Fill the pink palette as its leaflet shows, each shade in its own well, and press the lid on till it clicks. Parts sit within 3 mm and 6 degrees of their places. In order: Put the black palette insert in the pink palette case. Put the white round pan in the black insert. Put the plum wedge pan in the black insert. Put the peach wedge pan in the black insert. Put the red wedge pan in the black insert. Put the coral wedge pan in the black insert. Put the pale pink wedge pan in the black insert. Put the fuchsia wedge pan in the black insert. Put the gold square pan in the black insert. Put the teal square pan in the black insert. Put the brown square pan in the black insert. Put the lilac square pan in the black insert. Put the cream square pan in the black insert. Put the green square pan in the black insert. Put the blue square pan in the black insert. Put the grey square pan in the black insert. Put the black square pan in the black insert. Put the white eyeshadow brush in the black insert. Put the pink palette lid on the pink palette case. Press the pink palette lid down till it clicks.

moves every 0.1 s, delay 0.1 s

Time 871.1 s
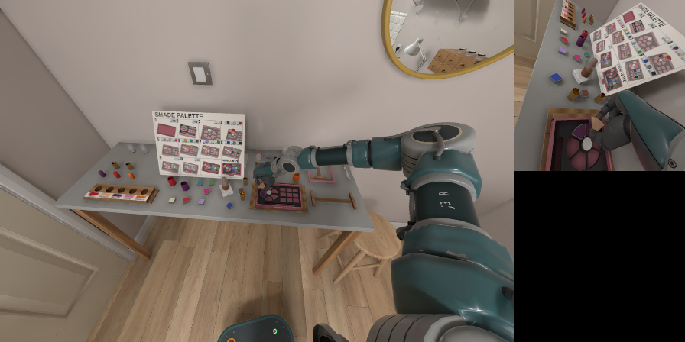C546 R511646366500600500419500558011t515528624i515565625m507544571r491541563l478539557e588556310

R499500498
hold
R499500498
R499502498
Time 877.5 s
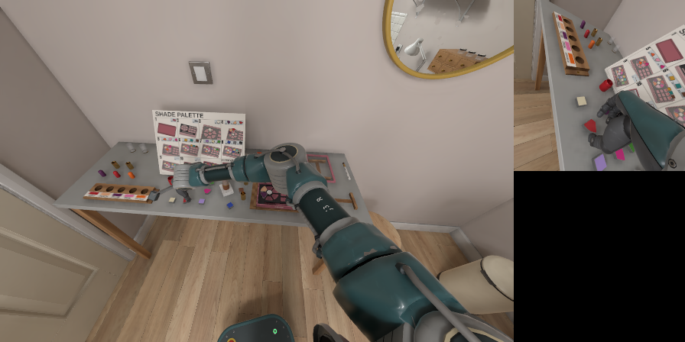C546 R429650356501600500435500576021t515522625i515572626m506544574r491540566l479539559e522573320

hold
R500500499
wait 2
R500501499
R499503498500501500500
R498505498500502501500
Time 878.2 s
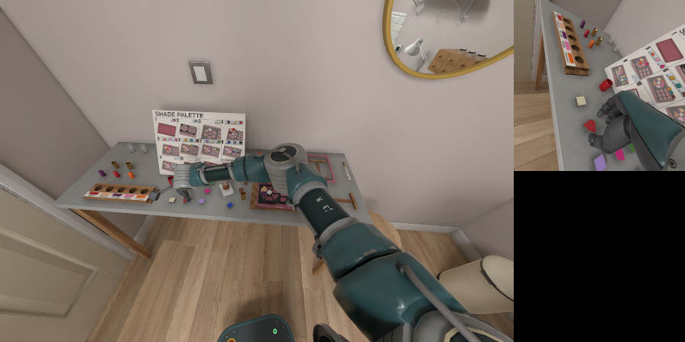C546 R429650356501600500435500576021t515522625i515572626m506544574r491540566l479539559e521573320

R498505498
R499504499
R499504499
R500505499
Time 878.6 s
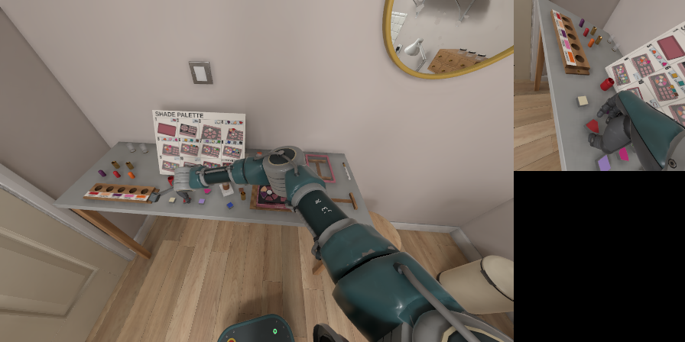C546 R428652356500600500436500577021t515522625i515572626m506544574r491540566l479539559e521575319

R500505499
R500505499
R500505499
R500505499
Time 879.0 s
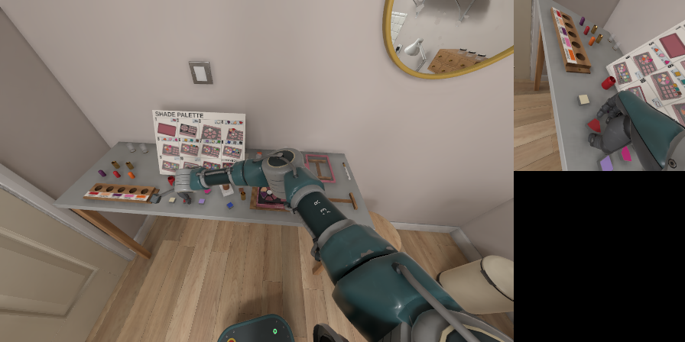C546 R428654356500600500436500577021t515522625i515572626m506544574r491540566l479539559e520576319

R500504499
R500500499
hold
hold
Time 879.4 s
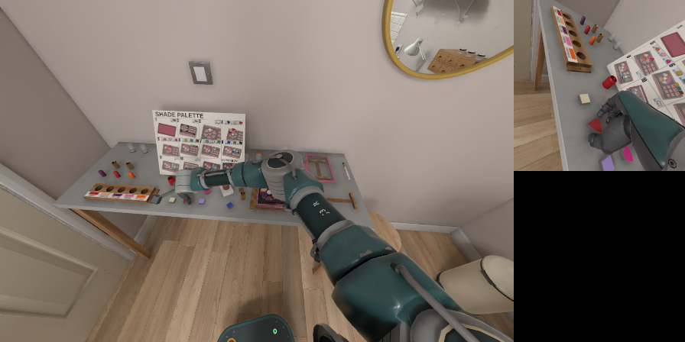C546 R428655356500600500436500577021t515522624i515572626m506544574r491540566l479539559e520577319

hold
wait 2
Rt500505500i499495500
R499499499t500506500i500495500
Ri500494500
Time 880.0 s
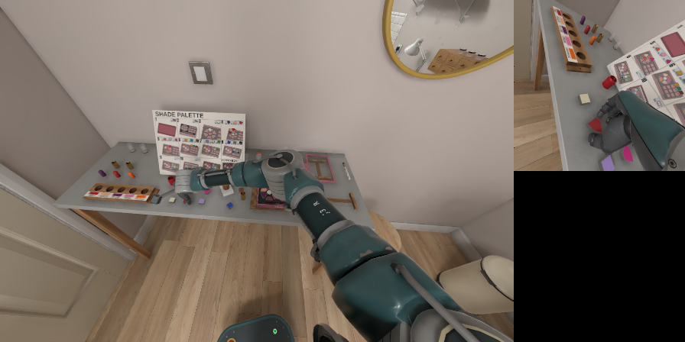C546 R428655356500600500436500577017t515524625i515569626m506544574r491540566l479539559e520577319

Rt500505500i500494500
Rt500505500i500494500
Ri500494500
Rt500503499i500495499
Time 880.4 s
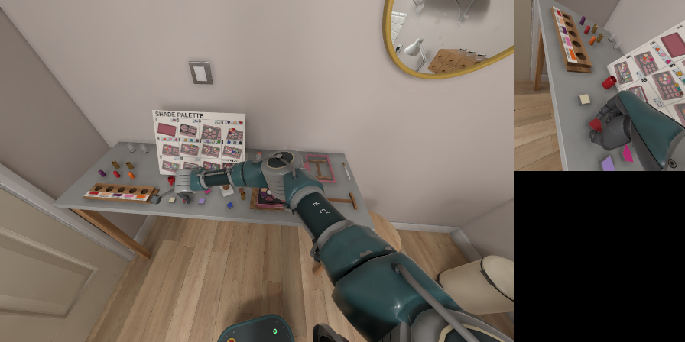C546 R428655356500600500436500577011t515528625i515565626m506544574r491540566l479539559e520577319

Rm500500498r499500499l500500499
Ri501496498r499500498l500500498
Rm500500497r500500497
hold
hold
